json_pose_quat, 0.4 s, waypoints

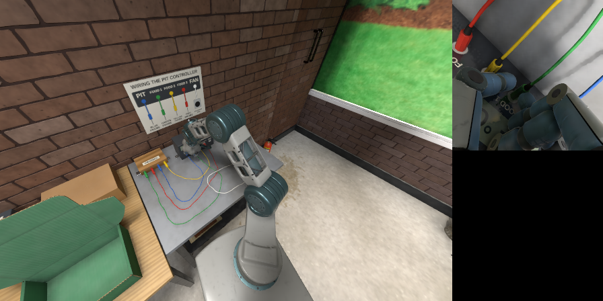R 698 74 59, 45 3 -89, -24 97 -8, 10, tips 0 -33 159, -16 0 126, 0 -3 151, 23 0 97. Base. Camera 14 132 738, 64 -27 -72, -39 -92 0
{"arm": {"position": [0.698, 0.074, 0.059], "rotation": [0.231, -0.128, 0.964, -0.013], "gripper": 0.010, "thumb": [0.000, -0.033, 0.159], "index": [-0.016, 0.000, 0.126], "middle": [0.000, -0.003, 0.151], "ring": [0.023, 0.000, 0.097]}, "base": [0.000, 0.000, 0.000]}

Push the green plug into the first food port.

{"arm": {"position": [0.692, 0.075, 0.053], "rotation": [0.247, -0.138, 0.959, -0.010], "gripper": 0.008, "index": [-0.019, 0.000, 0.121], "middle": [0.000, -0.006, 0.151], "ring": [0.020, 0.000, 0.107]}}
